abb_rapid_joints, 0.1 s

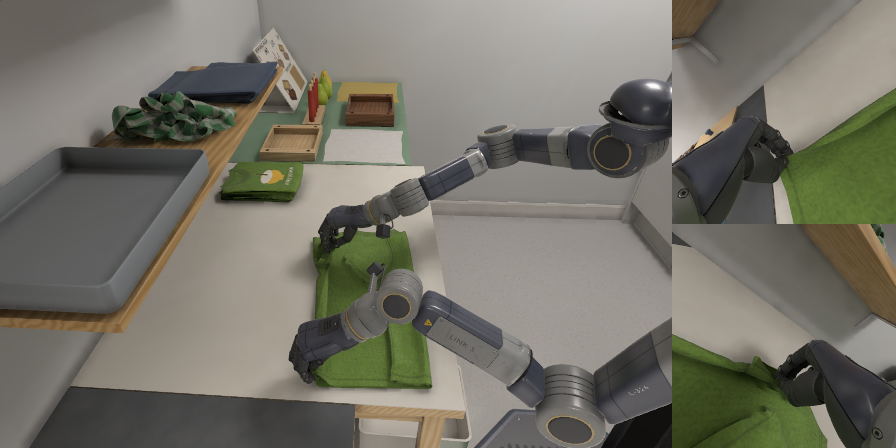R joints 50 68 -96 85 16 -51 70, 646 -255 840, 32 -6 -94, 93 -16 33, 0, tips 15 51 120, 23 55 126, 5 57 127, -12 48 121, -27 50 109. L joints -14 37 -4 75 -13 -69 20, 645 80 832, 14 1 -99, -99 -5 -15, 0, tips 11 -49 121, 22 -55 125, 5 -60 126, -12 -51 122, -27 -54 109. Torso joints 523. Base. Camera 545 588 1505, 9 -81 -57, -100 -9 -2
T_ROB_R: MoveAbsJ [50.1,67.8,-96.1,85.3,15.9,-51.1,70.1], vmax, fine, tool0;
T_ROB_R: g_MoveTo 0.0;
T_ROB_R: Set_thumb [14.6,51.3,119.7];
T_ROB_R: Set_index [23.0,54.7,125.6];
T_ROB_R: Set_middle [5.3,57.0,126.6];
T_ROB_R: Set_ring [-12.0,48.0,121.5];
T_ROB_R: Set_little [-27.2,50.1,109.3];
T_ROB_L: MoveAbsJ [-13.8,37.1,-3.9,74.7,-13.2,-68.9,20.4], vmax, fine, tool0;
T_ROB_L: g_MoveTo 0.0;
T_ROB_L: Set_thumb [11.1,-49.0,120.6];
T_ROB_L: Set_index [22.2,-54.6,124.6];
T_ROB_L: Set_middle [4.5,-59.7,126.5];
T_ROB_L: Set_ring [-12.4,-51.3,121.7];
T_ROB_L: Set_little [-27.5,-53.6,109.0];
Set_torso [523.1];
Set_base [0.0,0.0,0.0];

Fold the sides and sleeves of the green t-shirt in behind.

T_ROB_R: MoveAbsJ [51.6,65.4,-96.3,88.6,10.7,-54.8,73.4], vmax, fine, tool0;
T_ROB_R: Set_thumb [20.1,76.0,104.2];
T_ROB_R: Set_index [19.0,33.0,115.0];
T_ROB_R: Set_middle [5.2,43.2,119.3];
T_ROB_R: Set_ring [-12.0,47.9,121.5];
T_ROB_R: Set_little [-27.0,50.1,109.3];
T_ROB_L: MoveAbsJ [-13.9,36.2,-4.0,76.1,-13.7,-68.8,20.7], vmax, fine, tool0;
T_ROB_L: Set_thumb [19.6,-76.3,104.0];
T_ROB_L: Set_index [19.8,-37.5,116.4];
T_ROB_L: Set_middle [4.8,-45.5,120.2];
T_ROB_L: Set_ring [-12.4,-52.1,121.6];
T_ROB_L: Set_little [-27.0,-54.3,109.0];
Set_base [-0.1,0.0,0.0];
